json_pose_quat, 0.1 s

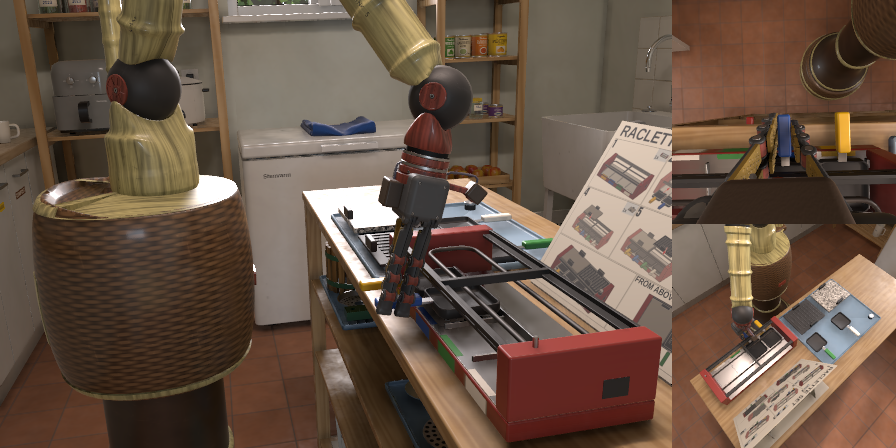R 356 -424 64, -25 0 -97, 2 100 -1, 19. Camera 112 -1204 408, 20 94 -28, 97 -22 -4
{"arm": {"position": [0.356, -0.424, 0.064], "rotation": [0.126, -0.013, -0.992, 0.003], "gripper": 0.019}}

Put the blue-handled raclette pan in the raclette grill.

{"arm": {"position": [0.360, -0.424, 0.061], "rotation": [0.124, -0.012, -0.992, 0.004], "gripper": 0.000}}
